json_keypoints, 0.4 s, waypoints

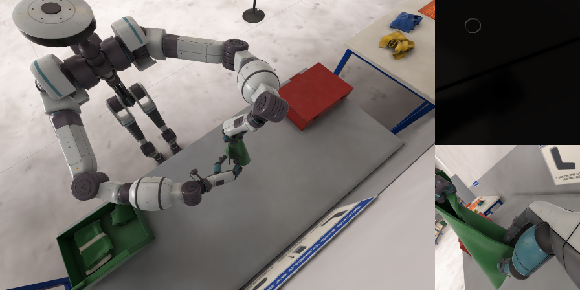R 732 244 1042, -58 71 -40, 77 63 0, 33, tips 22 32 153, 30 85 154, 6 85 154. L 722 289 1206, 2 4 -100, 51 86 4, 0, tips 19 -47 154, 30 -63 155, 6 -61 154. Base. Camera 1030 34 1988, -38 20 -90, 59 80 -7
{"right": {"points": [801.4, 159.2, 1090.4, 711.0, 227.4, 1042.5, 752.1, 261.0, 1042.5], "thumb": [21.6, 31.7, 153.0], "index": [29.8, 85.2, 154.5], "middle": [6.0, 85.1, 154.0]}, "left": {"points": [719.3, 284.6, 1325.6, 726.7, 297.5, 1206.1, 716.5, 280.3, 1205.3], "thumb": [19.3, -47.4, 153.7], "index": [29.7, -62.5, 154.9], "middle": [5.9, -61.3, 153.7]}, "base": [0.0, 0.0, 0.000]}

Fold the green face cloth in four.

{"right": {"points": [801.4, 159.2, 1089.7, 714.0, 229.8, 1041.8, 749.1, 258.5, 1041.7], "thumb": [21.5, 35.3, 152.9], "index": [29.8, 80.3, 154.5], "middle": [6.0, 81.2, 154.1]}, "left": {"points": [719.3, 284.6, 1325.5, 726.7, 297.5, 1206.0, 716.5, 280.3, 1205.2], "thumb": [24.9, -82.0, 139.0], "index": [28.4, -39.1, 144.4], "middle": [6.7, -52.5, 149.3]}, "base": [0.0, 0.1, 0.000]}
